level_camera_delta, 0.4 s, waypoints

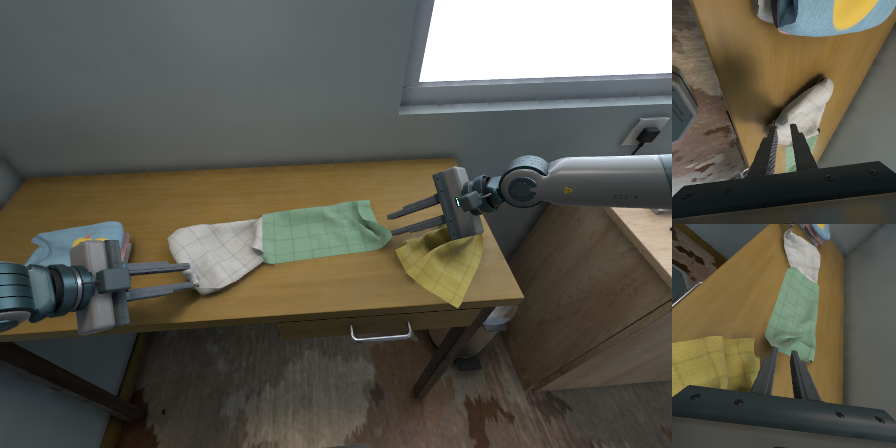R 132 535 467, -69 68 24, -24 -53 82, 24. L -287 527 328, 45 71 55, -25 -49 83, 24. Base. Head -5 49. Camera 1419, 0 75 66, 100 0 0

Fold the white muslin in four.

R520463488505491486500 L494457495482491499500 B500500500 E500500
